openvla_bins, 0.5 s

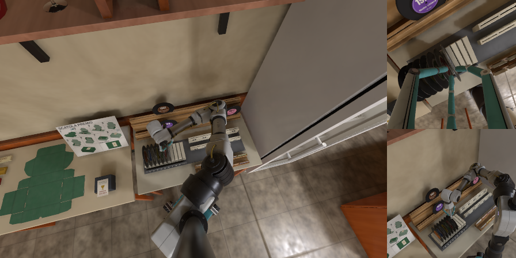R -196 120 1114, 5 42 91, 71 63 -33, 21, tips 0 -17 199, 15 9 199, -14 8 199. Base. Head -49 64. Camera 1270, 0 -43 -90

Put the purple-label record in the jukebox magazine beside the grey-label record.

124 89 133 131 156 195 46 128 127 128 129 128 128 127 128 128 128 128 128 128 128
